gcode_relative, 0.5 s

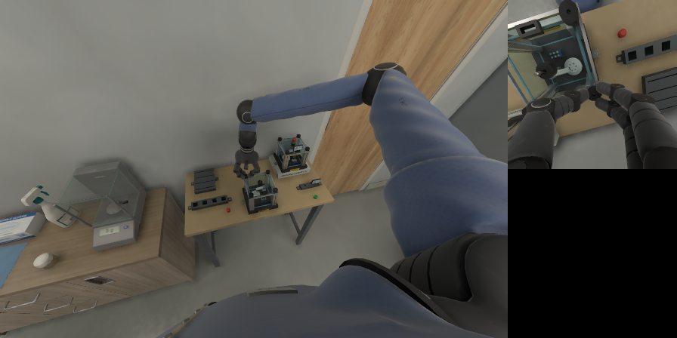R 704 -129 165, 3 5 -100, 33 94 6, 10, tips 0 -17 175, 15 16 177, -15 16 177. Base. Head -14 48. Camera 133 -26 857, 65 -16 -75, -25 -97 0

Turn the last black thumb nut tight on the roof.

G91 G1 X-2.3 Y2.1 Z0.1 A0.5 B0.0 C-48.1 S0.0
